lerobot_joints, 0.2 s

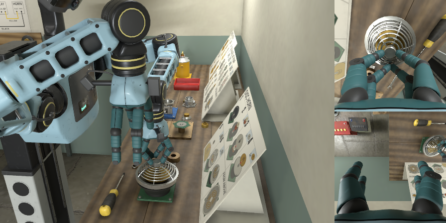R joints -11 108 43 108 -61 112 123, 360 -364 351, 0 0 -100, 0 100 0, 112, tips 19 -66 131, 19 66 131, -19 66 131, -19 -66 131. L joints 99 7 -100 104 -82 80 -63, 339 -58 113, -2 1 -100, -93 -37 2, 20, tips 18 17 130, 19 -19 130, -19 -4 131, -19 6 131. Torso joints 699. Base. Camera 495 -879 644, -12 90 -41, 99 12 -3
{"right_j1.pos": -10.8, "right_j2.pos": 108.3, "right_j3.pos": 42.8, "right_j4.pos": 108.1, "right_j5.pos": -61.1, "right_j6.pos": 112.0, "right_j7.pos": 122.5, "right_grip.pos": 100, "right_thumb_x.pos": 18.6, "right_thumb_y.pos": -65.9, "right_thumb_z.pos": 131.1, "right_index_x.pos": 18.6, "right_index_y.pos": 65.8, "right_index_z.pos": 131.2, "right_middle_x.pos": -18.6, "right_middle_y.pos": 65.8, "right_middle_z.pos": 131.2, "right_ring_x.pos": -18.6, "right_ring_y.pos": -65.8, "right_ring_z.pos": 131.2, "left_j1.pos": 98.9, "left_j2.pos": 7.3, "left_j3.pos": -99.7, "left_j4.pos": 104.4, "left_j5.pos": -82.4, "left_j6.pos": 79.8, "left_j7.pos": -62.7, "left_grip.pos": 18, "left_thumb_x.pos": 18.5, "left_thumb_y.pos": 17.4, "left_thumb_z.pos": 130.1, "left_index_x.pos": 18.6, "left_index_y.pos": -18.7, "left_index_z.pos": 130.4, "left_middle_x.pos": -18.6, "left_middle_y.pos": -4.2, "left_middle_z.pos": 131.0, "left_ring_x.pos": -18.6, "left_ring_y.pos": 6.0, "left_ring_z.pos": 130.9, "t1.pos": 699.5, "forward.pos": 0.0, "left.pos": 0.0, "turn_left.pos": 0.0}

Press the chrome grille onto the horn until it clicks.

{"right_j1.pos": -10.8, "right_j2.pos": 108.3, "right_j3.pos": 42.7, "right_j4.pos": 108.1, "right_j5.pos": -61.1, "right_j6.pos": 112.0, "right_j7.pos": 122.5, "right_grip.pos": 100, "right_thumb_x.pos": 18.6, "right_thumb_y.pos": -65.8, "right_thumb_z.pos": 131.2, "right_index_x.pos": 18.6, "right_index_y.pos": 65.7, "right_index_z.pos": 131.2, "right_middle_x.pos": -18.6, "right_middle_y.pos": 65.7, "right_middle_z.pos": 131.2, "right_ring_x.pos": -18.6, "right_ring_y.pos": -65.7, "right_ring_z.pos": 131.2, "left_j1.pos": 98.3, "left_j2.pos": 7.1, "left_j3.pos": -100.3, "left_j4.pos": 104.2, "left_j5.pos": -83.1, "left_j6.pos": 79.2, "left_j7.pos": -62.6, "left_grip.pos": 5, "left_thumb_x.pos": 18.5, "left_thumb_y.pos": 4.8, "left_thumb_z.pos": 125.4, "left_index_x.pos": 18.6, "left_index_y.pos": 1.8, "left_index_z.pos": 122.0, "left_middle_x.pos": -18.6, "left_middle_y.pos": 18.0, "left_middle_z.pos": 118.2, "left_ring_x.pos": -18.6, "left_ring_y.pos": -16.7, "left_ring_z.pos": 118.2, "t1.pos": 699.5, "forward.pos": 0.1, "left.pos": 0.0, "turn_left.pos": 0.0}
